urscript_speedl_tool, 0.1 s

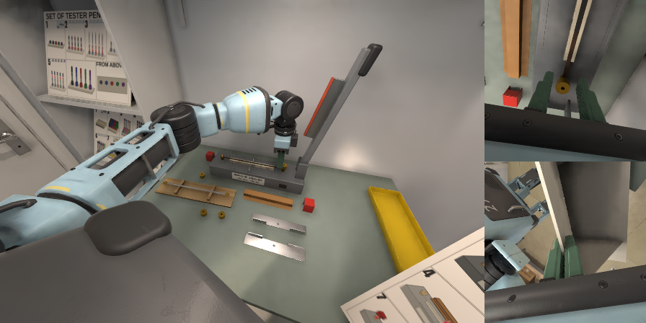R 398 203 -73, -47 87 -16, 82 50 28, 3. L 142 380 469, 6 100 -1, 29 0 96, 33. Base. Head 37 39. Camera 484, 0 63 78, 100 0 0

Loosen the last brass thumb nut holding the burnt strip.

speedl(in_tool([0.000, 0.000, 0.000, 0.00, 0.00, 0.00]), a=5) # right
rq_move(254) # right
speedl(in_tool([-0.037, -0.004, 0.044, 0.00, 0.00, 0.00]), a=5) # left
rq_move(177) # left
set_base([0.000, 0.000, 0.00])
set_head([0.00, 0.00])
